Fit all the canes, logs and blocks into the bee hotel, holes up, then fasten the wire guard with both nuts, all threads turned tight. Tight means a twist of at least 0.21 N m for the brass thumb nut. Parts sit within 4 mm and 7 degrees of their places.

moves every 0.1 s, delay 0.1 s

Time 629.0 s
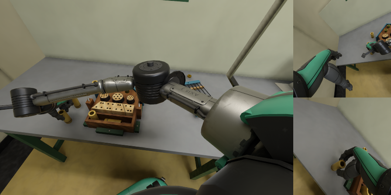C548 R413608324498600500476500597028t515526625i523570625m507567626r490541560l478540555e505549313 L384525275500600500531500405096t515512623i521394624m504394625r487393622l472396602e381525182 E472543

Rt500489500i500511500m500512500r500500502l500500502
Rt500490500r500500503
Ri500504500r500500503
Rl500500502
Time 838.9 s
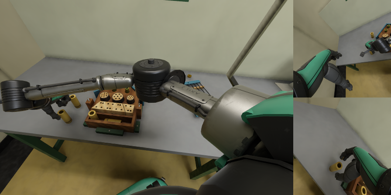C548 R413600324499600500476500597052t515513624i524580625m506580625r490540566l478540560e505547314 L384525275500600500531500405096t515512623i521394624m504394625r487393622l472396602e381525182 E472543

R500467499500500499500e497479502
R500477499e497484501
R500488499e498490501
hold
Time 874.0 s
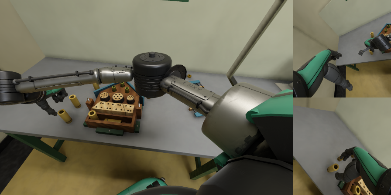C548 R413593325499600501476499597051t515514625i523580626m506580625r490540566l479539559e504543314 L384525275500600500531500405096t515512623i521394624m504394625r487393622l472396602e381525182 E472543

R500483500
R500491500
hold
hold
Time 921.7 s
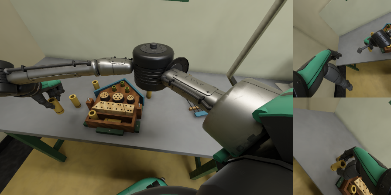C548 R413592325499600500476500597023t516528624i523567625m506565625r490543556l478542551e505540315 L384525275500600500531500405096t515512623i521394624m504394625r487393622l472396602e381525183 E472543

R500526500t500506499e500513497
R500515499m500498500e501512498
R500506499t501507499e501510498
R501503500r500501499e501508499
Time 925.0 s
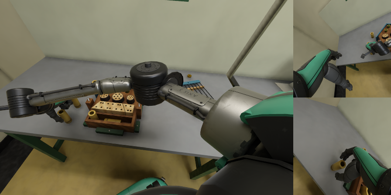C548 R413608325501600501476499597052t515513624i524580625m507580625r490540564l478540558e503549312 L384525275500600500531500405096t515512623i521394624m504394625r487393622l472396602e381525182 E472543

Rr500500502
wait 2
R500493500
R500484500
R500469500
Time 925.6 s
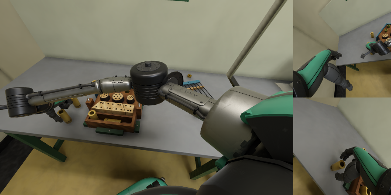C548 R413607325500600501476499597052t515513624i524580625m507580625r490540566l478540559e503549312 L384525275500600500531500405096t515512623i521394624m504394625r487393622l472396602e381525182 E472543

R500458499499500500500
R501455499
R501461500e501481504
R500473500499500500500e499485502
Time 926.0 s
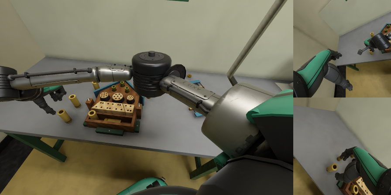C548 R413591324500600500476500597052t515513624i524580625m507580625r490540566l478540559e504543314 L384525275500600500531500405096t515512623i521394624m504394625r487393622l472396602e381525182 E472543

R500483500
R500492500
R500497500
hold
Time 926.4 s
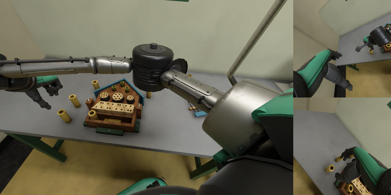C548 R413585324500600499476501597052t515513624i524580625m507580625r490540566l478540559e504539315 L384525275500600500531500405096t515512623i521394624m504394625r487393622l472396602e381525182 E472543

hold
R500507500t500503500i500497500m500497500
R499514500i500499500m500499500
R499524500t500507500i500497500m500497500r500500498l501500499
R499527500501500500500t500500501i500499500m499500500r500500501l500499500
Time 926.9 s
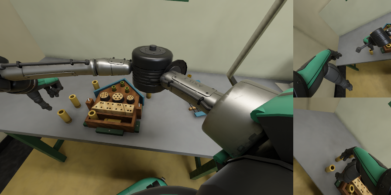C548 R413587324501600499476501597049t515515624i524579625m507579625r490540566l478540559e504540314 L384525275500600500531500405096t515512623i521394624m504394625r487393622l472396602e381525182 E472543

R500523500t500504500i500497500m500498500r499500500
R500514500t500499500i500498500m500498500r500500501l500500501
R500506500t500504499i500498500
R501503500t500499500i500500499
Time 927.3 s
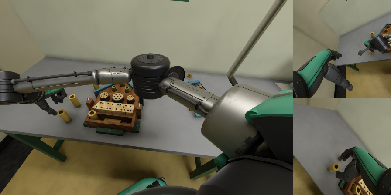C548 R413596324501600500476500597043t515518625i524576626m506577625r490540566l478539559e503544313 L384525275500600500531500405096t515512623i521394624m504394625r487393622l472396602e381525182 E472543

R501501500i500501500
Ri500501500
R500500500
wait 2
R500505500500501501500t500503500i500499500
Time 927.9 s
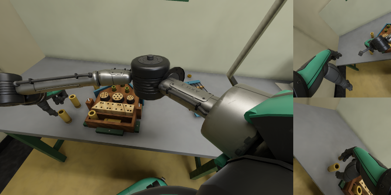C548 R413597324500600500476500597043t515518624i524577625m506576625r490540566l479539560e503545313 L384525275500600500531500405096t515512623i521394624m504394625r487393622l472396602e381525182 E472543

R500511500t500507499i500497500m500497500r500500498l500500499
R500516500t500503500i500496500m500496500r499500500l501500500
R499516500t500503500i500498500m500498500r499500500
R499513500t500500501i500498500m500499500r500500501l500500501e498502498
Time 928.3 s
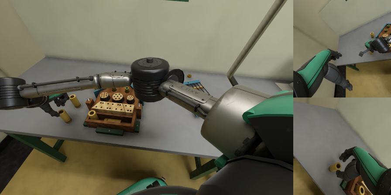C548 R412601324500600500477500597036t515522624i524574625m506574625r490540565l479539559e503547313 L384525275500600500531500405096t515512623i521394624m504394625r487393622l472396602e381525182 E472543

R500508500t500501500m500499500
Rt500507498i500496499m500496499r500500499l500500499
R501501500t500502499i500499500m500500501r501500500l501500500
R500500500t500505499i500498500m500499500r500500499l500500499
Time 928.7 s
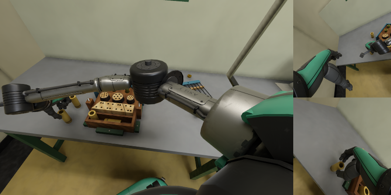C548 R412605325500600500477500597032t515524624i524572625m506572625r490540566l479539560e503548312 L384525275500600500531500405096t515512623i521394624m504394625r487393622l472396602e381525182 E472543

Rt500498501i500500501m500499501r500500501l500500501
Rt500501501i500496500m500495500
Rt500501501i500495500m500495500
Rt500502500i500498500m500499500l501500500
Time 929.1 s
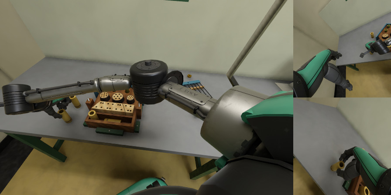C548 R412605325500600500477500597028t515526624i524570625m506569626r490540566l478539560e503548312 L384525275500600500531500405096t515512623i521394624m504394625r487393622l472396602e381525182 E472543

Rt500508498i500497499m500497498r500500498l500500498
Rt501513497i499495499m500495498r500500497l501500497
Rt501513496i499494498m500494497r500500497
Ri499493498m500493498r500500497l501500497
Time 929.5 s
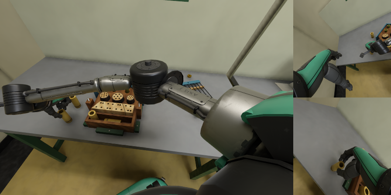C548 R412605325500600500477500597024t515528624i524567625m506567625r490540565l479539558e503548312 L384525275500600500531500405096t515512623i521394624m504394625r487393622l472396602e381525182 E472543

Rt501512497r500500497
Rr500500497l500500498
Rr500500497l500500498
hold
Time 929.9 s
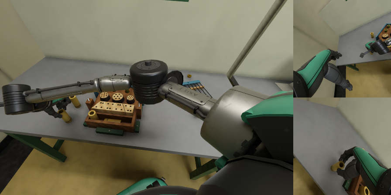C548 R412605324500600500477500597023t515529624i524566625m507567625r490540561l479539555e503548312 L384525275500600500531500405096t515512623i521394624m504394625r487393622l472396602e381525182 E472543

Rr500501497l500501498
hold
hold
R500493500t501512497i499494499m499494498r500501498l500501498
R500485500
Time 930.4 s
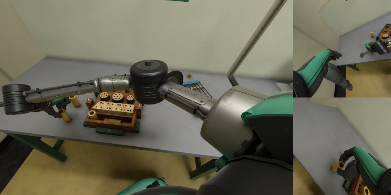C548 R412605324500600500477500597023t515529624i524566625m507567625r490541558l479540553e503548312 L384525275500600500531500405096t515512623i521394624m504394625r487393622l472396602e381525182 E472543

R500470500
R502457499t501511497r499502499l500501499
R505444499m500495499e503471508
R513442499t501510498e510462512
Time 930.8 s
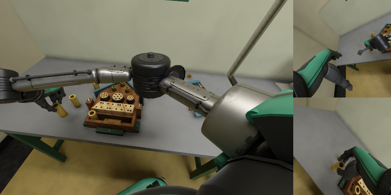C548 R413592324499600500477500597023t515529624i524567625m506567625r490542556l478542551e504544314 L384525275500600500531500405096t515512623i521394624m504394625r487393622l472396602e381525182 E472543

R532454498i499495499m500496499e525470520
R552472496t501509498e543486527
R565489496t501508498e554498528
R568497496t500507498i500496499m500497499e556502523
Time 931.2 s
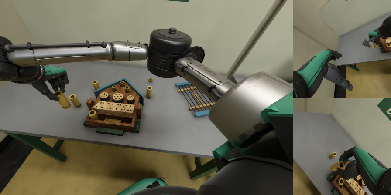C548 R427575323499600501477499597023t515529624i523567625m506567625r490543556l478542551e513533321 L384525275500600500531500405096t515512623i521394624m504394625r487393622l472396602e381525182 E472543

R567502495t500506498e558504518
R564505495r500500501l501499501e557506513
R553511496e549507508
R540516497t501509498i499496499
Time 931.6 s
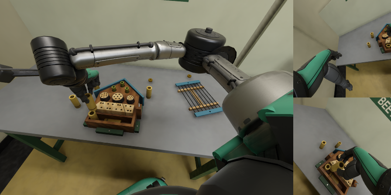C548 R453576322499600501477499597023t515528624i524566625m506567625r490543556l478542551e536534329 L384525275500600500531500405096t515512623i521394624m504394625r487393622l472396602e381525182 E472543

R523516498t501510498i499495499m500496499
R510512499t501511497l500501500
R503508500i499494498m500495498r500500499
R501505499t501510498
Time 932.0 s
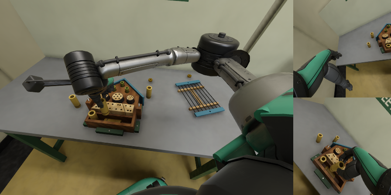C548 R462581321499600500477500597023t515529624i524567625m506567625r490543557l478542551e547537330 L384525275500600500531500405096t515512623i521394624m504394625r487393622l472396602e381525182 E472543

Rt500509498
Rt500510498i499494499
Rt501511497
R500500500
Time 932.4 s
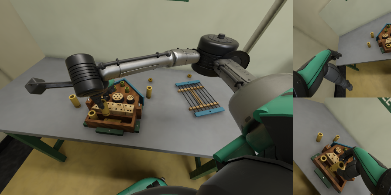C548 R462582321500600500477500597023t515528624i524566625m506566625r490543556l478542551e547537330 L384525275500600500531500405096t515512623i521394624m504394625r487393622l472396602e381525182 E472543

Rt501510498m501496499
Rt501509498i499495499
Rt501508498m500497499
R501502501499500501500t501508498i499496499
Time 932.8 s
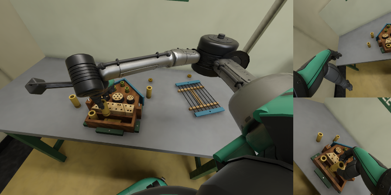C548 R462582321500600500477500597023t515528624i524566625m507567625r490543556l478542551e547537330 L384525275500600500531500405096t515512623i521394624m504394625r487393622l472396602e381525182 E472543

R501504501499500502500t501507499
R501508501499500502500t501506499r500500501
R500511500i500496499m500498500l501499501
R499512500i500497499
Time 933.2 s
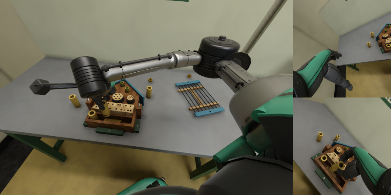C548 R462585321498600499477501597024t515528624i523566625m506567625r490543556l478542551e548538330 L384525275500600500531500405096t515512623i521394624m504394625r487393622l472396602e381525182 E472543

R497511500t500506499r500499501
R497507500t500505499r500499501l500500501
R498505500t500504499r500499502
Ri499497499l500499502
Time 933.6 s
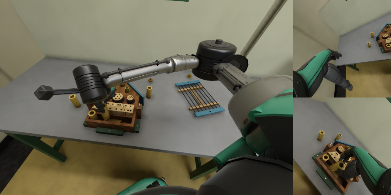C548 R461589321498600499477501597024t515528625i524567625m506567626r490542558l478541553e548541330 L384525275500600500531500405096t515512623i521394624m504394625r487393622l472396602e381525182 E472543

Rm501499499r500500502
hold
Rt501506498m500498499
Rt501508498i500496499m500497499r500500499l501501499
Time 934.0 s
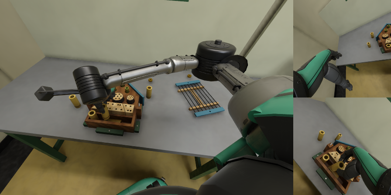C548 R461589321498600499477501597024t515527624i523566625m507567625r490542560l478540554e548541330 L384525275500600500531500405096t515512623i521394624m504394625r487393622l472396602e381525182 E472543

Rt501510498i499495499m500496499r500501498l500501498
R500500500t501513497i499493498m500494498r500501497
R500501500500500498500l500501498
R499503500500500497500t501511497r500501498
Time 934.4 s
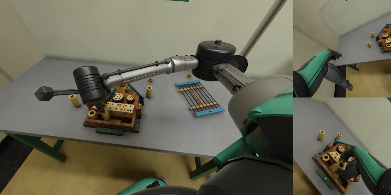C548 R461589321498600499477501597023t515529624i524566625m507567625r490542558l478541552e548541330 L384525275500600500531500405096t515512623i521394624m504394625r487393622l472396602e381525182 E472543

R499505500500500497500i499494499
R500507500t501510498m500495499
R500508500
R500507500t501509498i499495499m500496499
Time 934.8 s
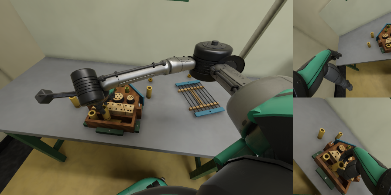C548 R461592321501600499477502597023t515528624i524566625m507567625r490543556l478542551e546541330 L384525275500600500531500405096t515512623i521394624m504394625r487393622l472396602e381525182 E472543

R500504500t501508498m500497499
Rt501506498i500497499m500498499
Rt501505499r500499501l500499501
Rt501504499i500498499m500498499r500499502l501499502
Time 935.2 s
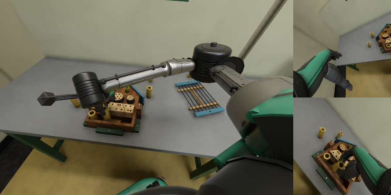C548 R461593321501600499477502597024t515528624i524567625m507567626r490543556l478542551e546542329 L384525275500600500531500405096t515512623i521394624m504394625r487393622l472396602e381525182 E472543

Rt501506499i499496499m500497499
Rt501509498
R500500500t501510498i499495499m500496499r499500499l500501499
R500504500r499501498
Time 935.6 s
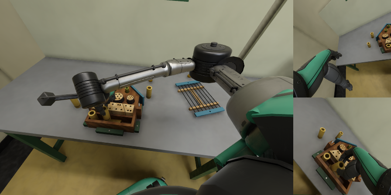C548 R461593321501600499477502597024t515528624i524567625m507567625r490542558l479541553e546542329 L384525275500600500531500405096t515512623i521394624m504394625r487393622l472396602e381525182 E472543

R500509500l500501498e501500500
R501514499t501508498
R500515500r500500499l500500499
R500512499499499500500t500507498
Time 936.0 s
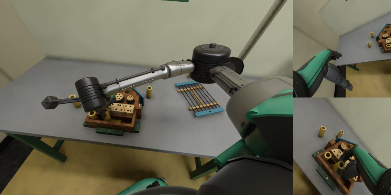C547 R461597321501600499477501597023t515528624i524567625m507567625r490543557l478542551e546543329 L384525275500600500531500405096t515512623i521394624m504394625r487393622l472396602e381525182 E472543

Ri499496499m500497499
Rl501500501
Rr500500501
Rt501509498i500495499
Rm500497499r500500499
R500499500t501510498l500500499
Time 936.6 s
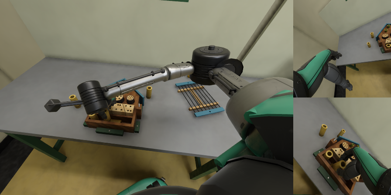C547 R461599321501600498476502597023t515528624i523567625m507566625r490543557l478542552e546544329 L384525275500600500531500405096t515512623i521394624m504394625r487393622l472396602e381525182 E472543

R500495500
R500489500
R500481500t501508498
R501477500t501507498
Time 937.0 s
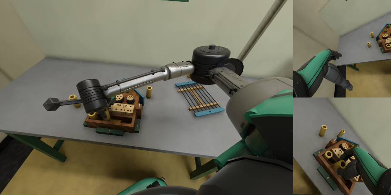C548 R461598321501600498476502597023t515529624i524567625m507567625r490543556l478542551e546544329 L384525275500600500531500405096t515512623i521394624m504394625r487393622l472396602e381525182 E472543

R500481500t501506498m500497499
R500488500i499496499r500500501l500500501
R500494500
R500497500t502509498i499495499
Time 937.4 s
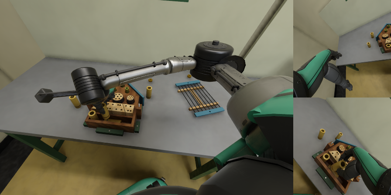C547 R461590321501600498476502597024t515528624i524567625m507566625r490543556l478542551e546541330 L384525275500600500531500405096t515512623i521394624m504394625r487393622l472396602e381525182 E472543

Rt502511497i499494498m499496498
R500499500t502512497i499493498m499495498r500500499
Rl501500499
Rt501513497i499492498
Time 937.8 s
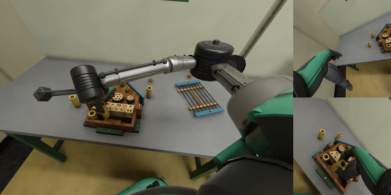C548 R461590321501600498476502597023t516529624i524567625m506566625r490543556l478542552e546541330 L384525275500600500531500405096t515512623i521394624m504394625r487393622l472396602e381525182 E472543

hold
Rr500501500
R500498500t501512497
R500492500t501511497i498493498
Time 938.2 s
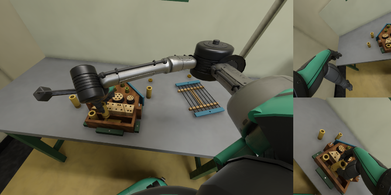C548 R461590321501600498476502597022t515529624i524567625m506566625r490543556l478542551e546541330 L384525275500600500531500405096t515512623i521394624m504394625r487393622l472396602e381525182 E472543

R498483500m500497499e497490501
R486472500t501510498e485485501
R470466501e470483499
R452474502500500500500e454488495
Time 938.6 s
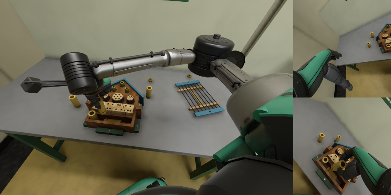C548 R457581321501600498476502597023t515528624i523567625m506566625r490543556l478542551e544537330 L384525275500600500531500405096t515512623i521394624m504394625r487393622l472396602e381525182 E472543

R439486504i499494499e444492489
R433496504501500501500e442496484
R432500505t501509498m501498500e442497478
R435511504501500502500t501508498e446502474
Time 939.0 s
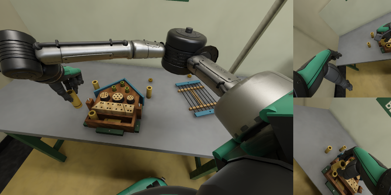C548 R433576323501600498476502597023t515529624i523567625m506566625r490543556l478542551e524533326 L384525275500600500531500405096t515512623i521394624m504394625r487393622l472396602e381525182 E472543

R442522503501500502500t501507498i500495498e452507472
R462541502t500506499i500495499e469517479
R484555502t500505499i500496499m500498500r500499501l500500501e488525489
R498556502501500502500t500506498i499495499m500498499l500499501e499526496
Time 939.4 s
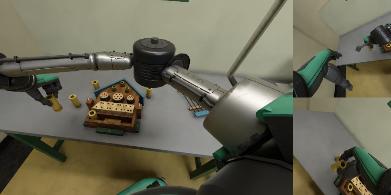C547 R413587324501600499476501597024t515528624i524567625m507566625r490543556l478542551e505536316 L384525275500600500531500405096t515512623i521394624m504394625r487393622l472396602e381525183 E472543

R501546501e501521497
R501530500t501505499i499496499m500499499r500500501l501499501
R500518499t501507499i499495499m500498500
R500508500t501511498i499493498m500496499
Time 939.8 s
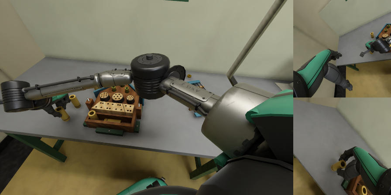C548 R413604324499600499476500597024t515528624i524567625m507567625r490542557l478541552e504545314 L384525275500600500531500405096t515512623i521394624m504394625r487393622l472396602e381525182 E472543

R501505500r500500499l500501499e501508499
Rt501509498i499494499e501509499
Rt501508498i499495499m500498499r499501498
R500500500t501506498i499496499
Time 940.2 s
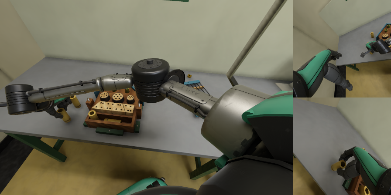C548 R413606324499600499476500597023t515528624i524567625m507566625r490542557l478542551e504547313 L384525275500600500531500405096t515512623i521394624m504394625r487393622l472396602e381525182 E472543

Rt501505499m500499500r500500501l500500501
Ri499497499
Rt501507499i499495499m500498500l501499501
hold
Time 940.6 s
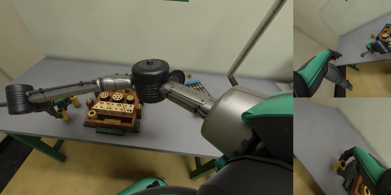C548 R413606324499600499476500597024t515528624i523567625m506567626r490543557l478542552e504548313 L384525275500600500531500405096t515512623i521394624m504394625r487393622l472396602e381525182 E472543

R500502500500500499500m500498499
R500504500500500498500t501506499i500496499
R500506500t501504499i500497499m500499499r500500501l500500501
R500505500r500499502
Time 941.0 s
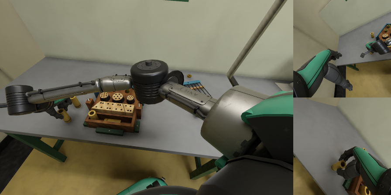C548 R413607324500600499476501597024t515528625i524567625m506567625r490542558l479541552e504548313 L384525275500600500531500405096t515512623i521394624m504394625r487393622l472396602e381525182 E472543

R500503500t501503499l500500502
R500501500t501505499
Rt501507498i499496499m500498499
Rt501509498i499495499m500497499r500501498l500500499
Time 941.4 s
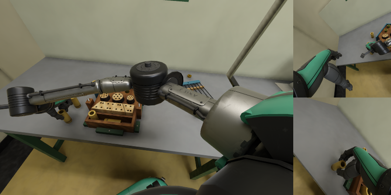C548 R413608325501600499476501597024t515528624i524567625m506567625r490542560l478541554e503549312 L384525275500600500531500405096t515512623i521394624m504394625r487393622l472396602e381525182 E472543

Rt501509498l500501498
Rt501510497i499494498m500496499r500501497
Rt501507498i499495499m500497499r500500499
Rt500502500i500498500m500499500l500499501
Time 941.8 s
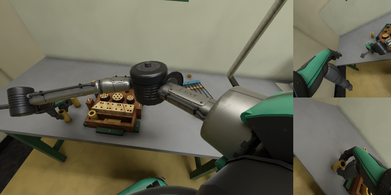C548 R413608324501600499476501597023t515529624i524567625m506566625r490543557l478542552e503549312 L384525275500600500531500405096t515512623i521394624m504394625r487393622l472396602e381525182 E472543

Rt500499500i500501500m500501500r500500501
Rt500499500i500501500m500502500r500500501
Rt500498500i500502500m500503500
Rt500498500i500503500m500503500
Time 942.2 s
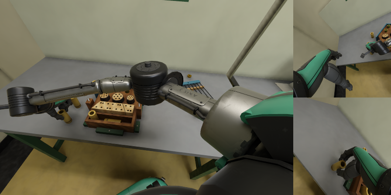C548 R413608324501600499476501597027t515527624i524568625m506568625r490542558l478540553e503549312 L384525275500600500531500405096t515512623i521394624m504394625r487393622l472396602e381525182 E472543

Rt500494500i500506500m500505500r500499502l500500501
Rt500489500i500511500m500510500
Rt500489500i500509500m500509500l500500502
Rr500500502
